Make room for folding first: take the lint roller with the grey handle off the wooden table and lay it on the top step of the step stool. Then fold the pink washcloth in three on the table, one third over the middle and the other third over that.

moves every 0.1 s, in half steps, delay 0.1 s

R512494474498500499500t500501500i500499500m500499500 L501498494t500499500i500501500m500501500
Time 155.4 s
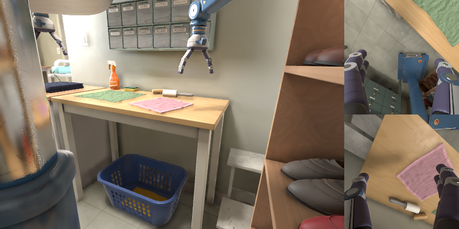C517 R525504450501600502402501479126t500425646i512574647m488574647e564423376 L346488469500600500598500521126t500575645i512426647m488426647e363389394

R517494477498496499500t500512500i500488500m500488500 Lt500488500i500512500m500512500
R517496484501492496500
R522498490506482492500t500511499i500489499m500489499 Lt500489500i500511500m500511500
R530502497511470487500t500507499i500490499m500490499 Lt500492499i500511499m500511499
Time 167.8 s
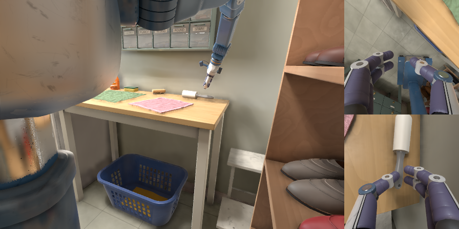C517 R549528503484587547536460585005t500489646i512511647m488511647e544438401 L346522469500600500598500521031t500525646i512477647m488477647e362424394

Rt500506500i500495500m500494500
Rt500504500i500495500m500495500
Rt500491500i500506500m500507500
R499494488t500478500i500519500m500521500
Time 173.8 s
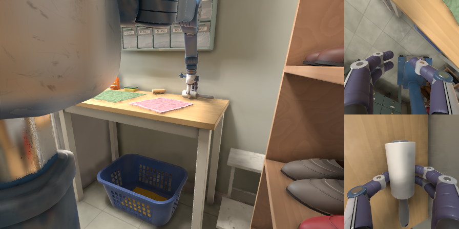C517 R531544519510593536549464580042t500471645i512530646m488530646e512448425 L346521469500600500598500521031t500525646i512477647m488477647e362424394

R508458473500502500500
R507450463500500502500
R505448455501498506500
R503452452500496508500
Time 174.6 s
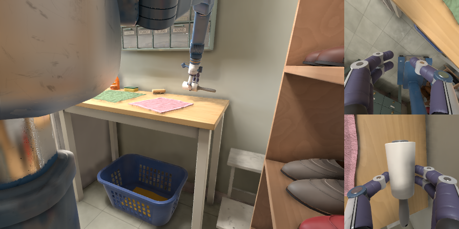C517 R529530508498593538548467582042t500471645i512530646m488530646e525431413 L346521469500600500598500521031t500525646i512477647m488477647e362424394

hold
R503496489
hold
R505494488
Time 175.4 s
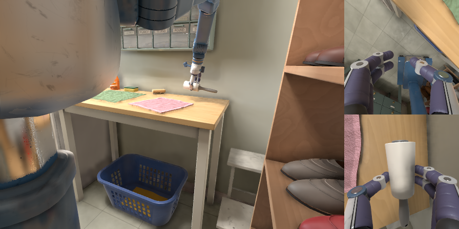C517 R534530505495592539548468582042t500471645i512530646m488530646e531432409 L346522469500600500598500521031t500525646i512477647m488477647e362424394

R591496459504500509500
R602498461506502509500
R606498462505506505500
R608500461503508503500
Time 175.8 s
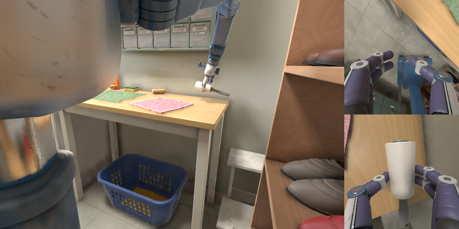C517 R554530500489589543551468580042t500471645i512530646m488530646e545439400 L346521469500600500598500521031t500525646i512477647m488477647e362424394

R606500462502508500500
R605504460501508498500
R598510455501510496500
R595518450501510494500
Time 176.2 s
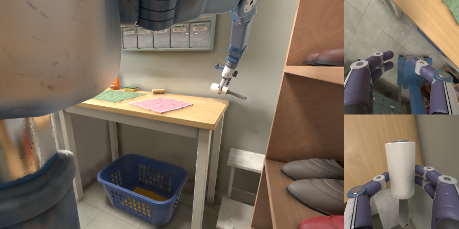C517 R576533494491589545555467577042t500471645i512530646m488530646e551446397 L346521469500600500598500521031t500525646i512477647m488477647e362424394

R590526447502508491500
R583536443502508491500
R570544442500508490500
R563554437497506488500
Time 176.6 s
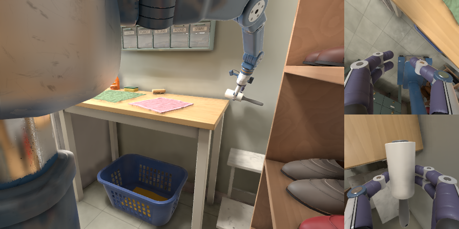C517 R594542484498589546557463573042t500471645i512530646m488530646e554454394 L346521469500600500598500521031t500525646i512477647m488477647e362424394

R548562437497504488500
R538568435495504487500
R526574432493502487500
R516574430489502490500
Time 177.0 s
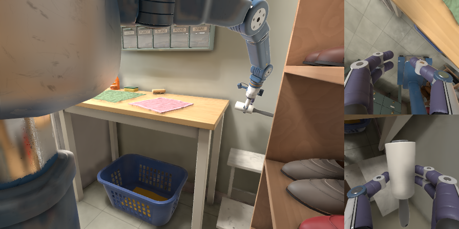C517 R604558473506590543555461574042t500471645i512530646m488530646e555462394 L346521469500600500598500521031t500525646i512477647m488477647e362424394

R508568434490502492500
R505556443490500492500
R501536454492500494500
R499518469
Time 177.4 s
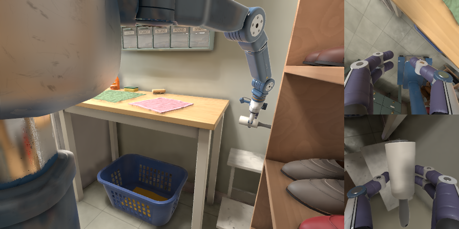C517 R606572462511592537554463576042t500471645i512530646m488530646e554466395 L346521469500600500598500521031t500525646i512477647m488477647e362424394

R498504482498502499500
R498494490
hold
hold
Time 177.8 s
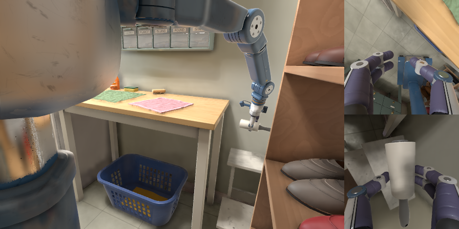C517 R606574461511593536554464576042t500471645i512530646m488530646e554467395 L346521469500600500598500521031t500525646i512477647m488477647e362424394

hold
hold
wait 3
R496492493 L501500494
R496500493e481522525 L501508494e494560524
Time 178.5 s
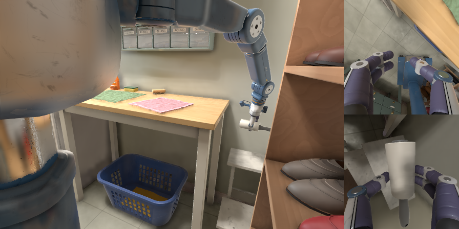C517 R606574461511593536554464576042t500471645i512530646m488530646e554467395 L346522469500600500598500521031t500525646i512477647m488477647e362424394

R498514492e483536523 L501522494e494574524
R499526494e483550523 L501534496e496586524
R499536494e480558526 L501542496e496594526
R499544494e477566530 L501550496e494596526
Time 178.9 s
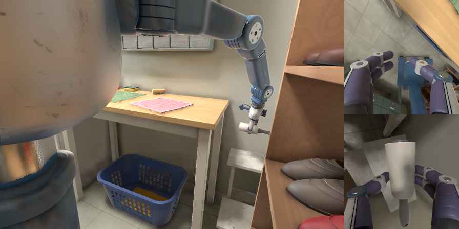C517 R606581461512593536554464576042t500471645i512530646m488530646e554474395 L346529469500600500598500521031t500525646i512477647m488477647e362431394

R498546492e475568531 L501552494e494598526
R498542492e480564526 L501548494e494596526
R499538494e481560523 L501544496e496594524
R499536494e483560523 L501542496e496592524
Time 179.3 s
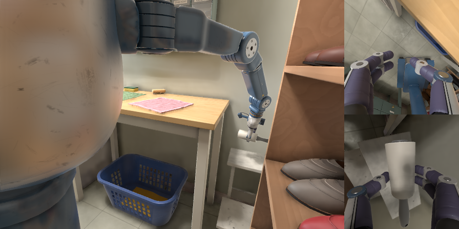C517 R606592461512593536554464576042t500471645i512530646m488530646e553485397 L346540469500600500598500521031t500525646i512477647m488477647e362442395

R499536494e483558523 L501542494e496590524
R499534494e482556521 L501540494e495590522
R499536494e482560521 L501544496e496592524
R498536492e482558521 L501542496e496592524
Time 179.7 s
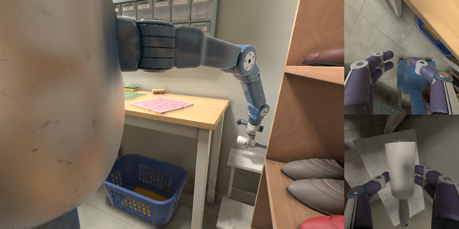C517 R606601461512593536554464576042t500471645i512530646m488530646e553495397 L346549469500600500598500521031t500525646i512477647m488477647e362452395

R497536495e482558521 L501542496e496588524
R497536495e482558521 L501540496e495588522
R499536494e484558520 L501540494e495588522
R498536492e484558520 L501540496e495588522
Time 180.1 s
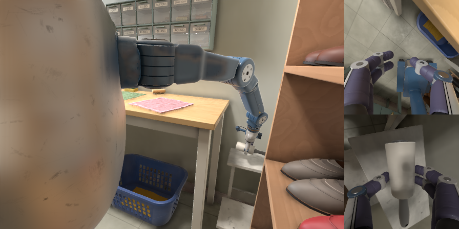C517 R606611461512593536554464576042t500471645i512530646m488530646e553504397 L346559469500600500598500521031t500525646i512477647m488477647e362461395

R498532492e484554518 L501538496e495586522
R499524494e489544515 L501530496e497580519
R499510494e491532513 L501516496e496568517
hold
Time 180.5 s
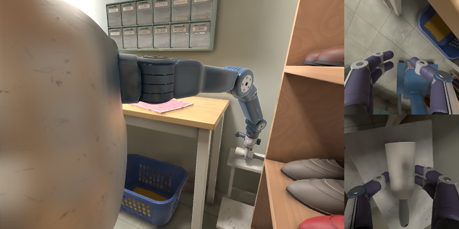C517 R606618461512593536554464576042t500471645i512530646m488530646e554511396 L346565469500600500598500521031t500525646i512477647m488477647e362469395

hold
hold
hold
hold
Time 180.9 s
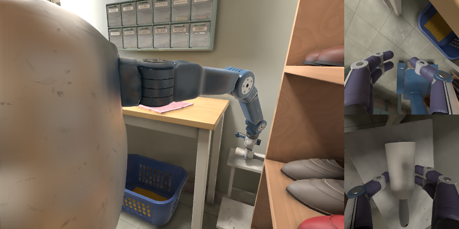C517 R606618461512593536554464576042t500471645i512530646m488530646e554511396 L346565469500600500598500521031t500525646i512477647m488477647e362469395

R497494495
R497498495
R499504494
R499506494
R497506495
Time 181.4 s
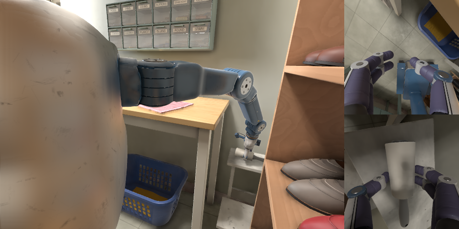C517 R606619461512593535554464576042t500471645i512530646m488530646e552513397 L346565469500600500598500521031t500525646i512477647m488477647e362469395

R497504495 L501498494
R499492494
hold
hold
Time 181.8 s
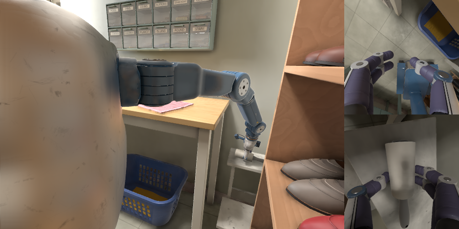C517 R606620461512593536554464576042t500471645i512530646m488530646e552514398 L346565469500600500598500521031t500525646i512477647m488477647e362469395

R498492492
hold
hold
Rt500520494i500482495m500483495
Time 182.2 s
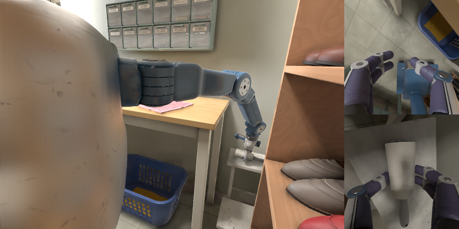C517 R606620461512593536554464576042t500471645i512530646m488530646e552513398 L346565469500600500598500521031t500525646i512477647m488477647e362469395

Rt500509498i500492498m500492498 L501498496
Rt500499500i500501500m500501500
Rt500498500i500503500m500503500
Rt500496500i500505500m500505500
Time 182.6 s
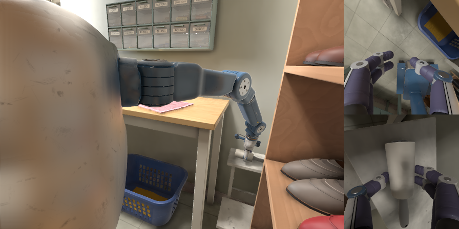C517 R606620461512593536554464576045t500469645i512531647m488531646e552513397 L346565469500600500598500521031t500525646i512477647m488477647e362469395

Rt500487500i500513500m500513500
Rt500482500i500514500m500514500
Rt500481499i500510500m500510500
Rt500482499
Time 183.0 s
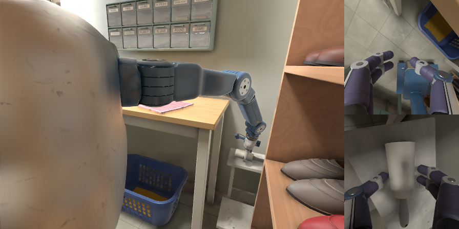C517 R606619461512593536554464576065t500461645i512543647m488543646e552513397 L346565469500600500598500521031t500525646i512477647m488477647e362469395

R496500493t500485499
Rt500487500
Rt500487500
hold
hold
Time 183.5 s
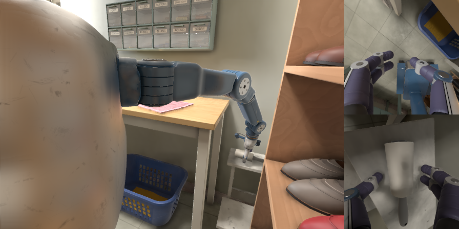C517 R606619461512593535554464576074t500454645i512545647m488545646e552513398 L346565469500600500598500521031t500525646i512477647m488477647e362469395

Rt500489500
R498500490
R496494491t500489501
R495484487
R494472485
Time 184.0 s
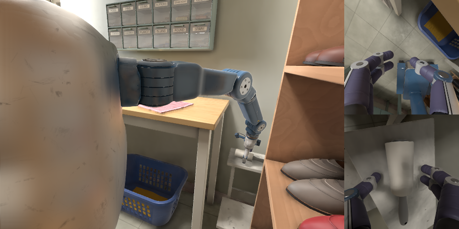C517 R605618461511593535554465576081t500447646i512545647m488545646e554511396 L346565469500600500598500521031t500525646i512477647m488477647e362469395

R496462484t500498500
R494458485t500508500
R494464485500498500500t500510500
R495472487
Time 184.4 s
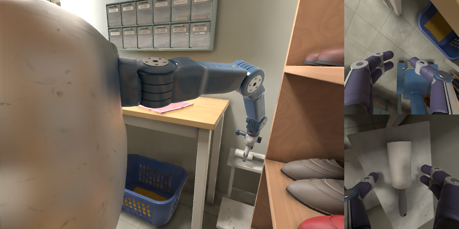C517 R605612459511593536554464576079t500449646i512545647m488545646e559506388 L346565469500600500598500521031t500525646i512477647m488477647e362469395

R493482489
Rt500502500
hold
hold
hold
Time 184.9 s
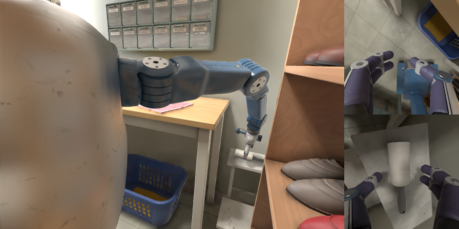C517 R605611459511593535554464577074t500454646i512545647m488545646e559506386 L346565469500600500598500521031t500525646i512477647m488477647e362469395

hold
R495488489
R495488487
hold
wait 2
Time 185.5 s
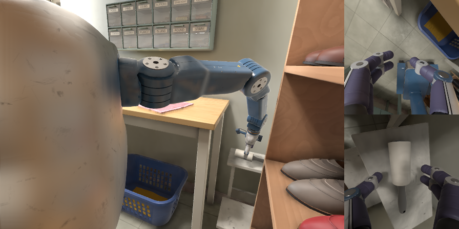C517 R605611459511593535553464577074t500454646i512545647m488545646e560506385 L346565469500600500598500521031t500525646i512477647m488477647e362469395

L501496496
R493480489e487488524 L501490496e495536522
R493468489e487476524 L501478496e495524522
R493456489e488464526 L501468494e495512522
R495448489e487456524 L501458494e495504522
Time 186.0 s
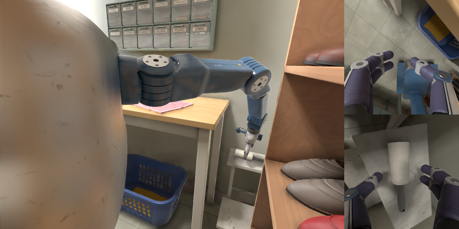C517 R605608459511593535554464577074t500454646i512545647m488545646e560502385 L346562469500600500598500521031t500525646i512477647m488477647e362465395

R495438489e491450515 L501446496e497496519
R495436489e495450512 L501444496e497496519
R493440489e492452516 L502450493e495500522
R493444487e489452521 L501456494e495502522
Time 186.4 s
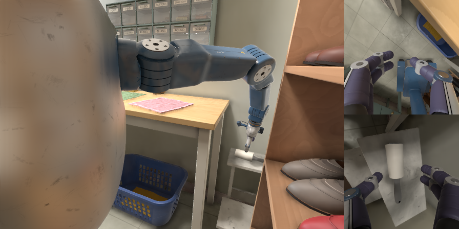C517 R605598459511593536553464577074t500454646i512545647m488545646e561493383 L346552469500600500598500521031t500525646i512477647m488477647e362455394

R493444487e488450526 L501456496e496502524
R493444487e486448528 L501456496e496502524
R493444487e486448528 L501456496e496504524
R493440489e488448526 L501450496e496500524
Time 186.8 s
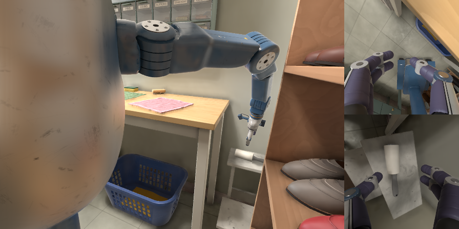C517 R605589459511593535554464577074t500454646i512545647m488545646e561484383 L346543469500600500598500521031t500525646i512477647m488477647e362446394

R493444487e486448528 L501454494e496502524
R495444487e486448528 L501456494e496504524
R495442487e488448526 L501454496e496504524
R493442487e488448526 L501452496e496504524
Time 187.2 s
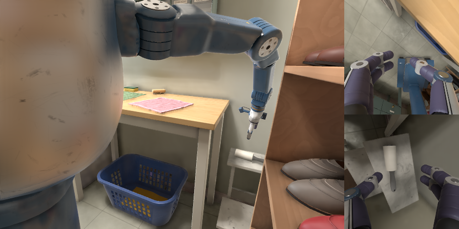C517 R605579459511593535553464577074t500454646i512545647m488545646e561475382 L346533469500600500598500521031t500525646i512477647m488477647e362436394

R493444487e486448528 L502454493e496504524
R493446487e485448531 L502456493e494506526
R492448485e483450533 L501460494e494508526
R493454487e479450542 L501468496e495512528
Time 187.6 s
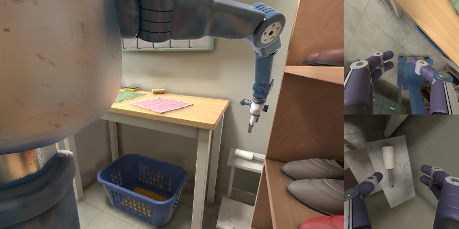C517 R605570459511593535553464577074t500454646i512545647m488545646e561466382 L346524469500600500598500521031t500525646i512477647m488477647e363427394

R495464487e478462545 L501476496e495522528
R495478487
hold
hold
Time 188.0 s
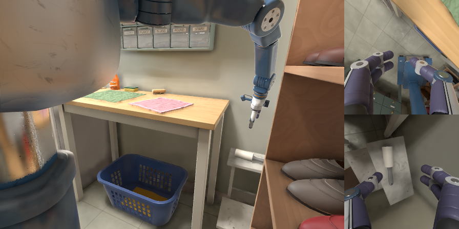C517 R605566459511593535553464577074t500454646i512545647m488545646e560461384 L346521469500600500598500521031t500525646i512477647m488477647e362423394

hold
hold
R487476497500498500500t500495500i500505500m500505500
R480466511500492500500t500489500i500511500m500511500
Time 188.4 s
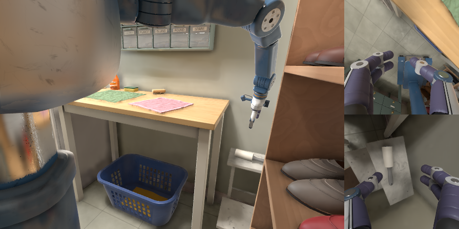C517 R605566459511593535553465577075t500453646i512545647m488545646e560461384 L346521469500600500598500521031t500525646i512477647m488477647e362423394

R466450529500484498500
R453438543498478499500
R440422556497470497500
R430414560497466497500
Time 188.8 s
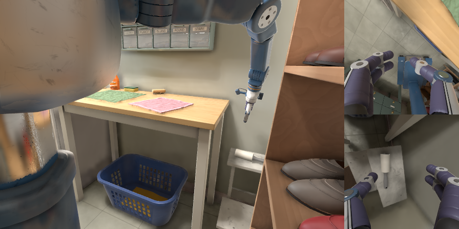C517 R597556471506593535540465585095t500443646i512555647m488555646e558456389 L346520469500600500598500521031t500525646i512477647m488477647e362423394

R421414557497466497500
R414420550495466497500
R403428542495464497500
R395438534495464497500
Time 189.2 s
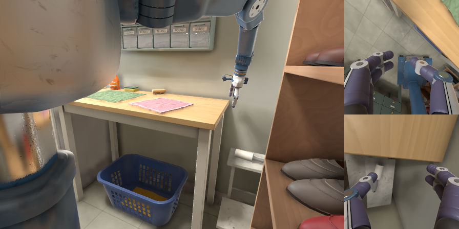C517 R579540485500594533515467593096t500443646i512555647m488555646e552446395 L346520469500600500598500521031t500525646i512477647m488477647e362423394

R385448526494464499500
R383460519492466500500
R379466511492468500500
R376470506491466498500
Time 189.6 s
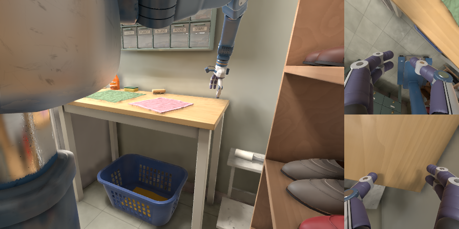C517 R554532492493596527490472596096t500443646i512555647m488555646e543437402 L346520469500600500598500521031t500525646i512477647m488477647e363423394

R376474498491466498500
R372480492491466498500
R373486486491468496500
R374492482490468494500
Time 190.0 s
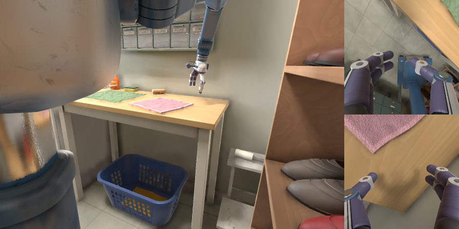C517 R526528493490598519466479592096t500443646i512555647m488555646e530427408 L346520469500600500598500521031t500525646i512477647m488477647e363423394

R372502476488466493500
R375512469487466491500
R380524464487468489500
R385532458487468489500
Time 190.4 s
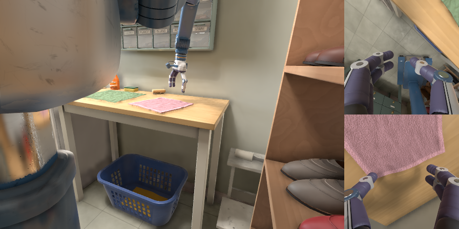C517 R499531488495600508443490582096t500443646i512555647m488555646e510421415 L346520469500600500598500521031t500525646i512477647m488477647e363423394

R398538455489470490500
R415536457489476490500
R444528464492484494500
R467518475495490497500
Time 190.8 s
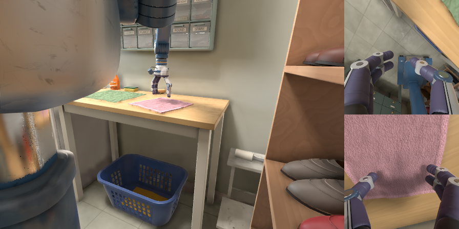C517 R481538480502600500429501570096t500443646i512555647m488555646e491421418 L346521469500600500598500521031t500525646i512477647m488477647e363423394

R488508486
R499502494500498500500
hold
hold
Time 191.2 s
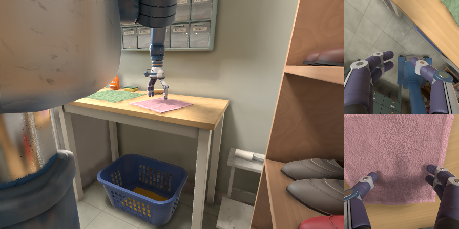C517 R479540479502600500427502568096t500443646i512555647m488555646e489422419 L346520469500600500598500521031t500525646i512477647m488477647e363423394

hold
hold
R505498497
R508498498
hold
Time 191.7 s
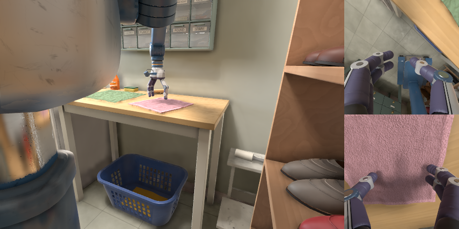C517 R480540479502600500427502568096t500443646i512555647m488555646e489422419 L346520469500600500598500521031t500525646i512477647m488477647e362423394

hold
hold
R503504495500500502500
R502510493499500502500
R504520493497500505500
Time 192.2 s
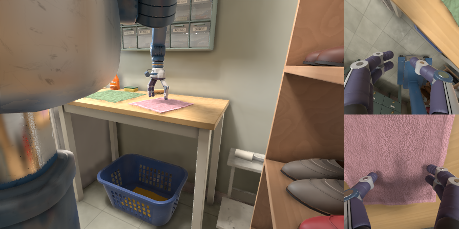C517 R480541479501600499427501568096t500443646i512555647m488555646e490423419 L346520469500600500598500521031t500525646i512477647m488477647e362423394

R504526493498500507500
R504526493
R503520495499500502500
R503514495
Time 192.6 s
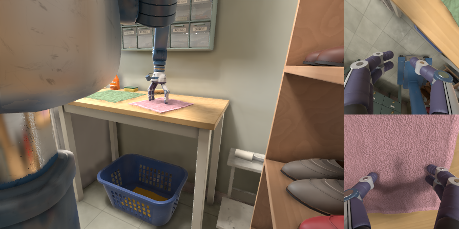C517 R480546478497600497427500568096t500443646i512555647m488555646e491427421 L346520469500600500598500521031t500525646i512477647m488477647e362423394

R503506495
hold
hold
R499502496
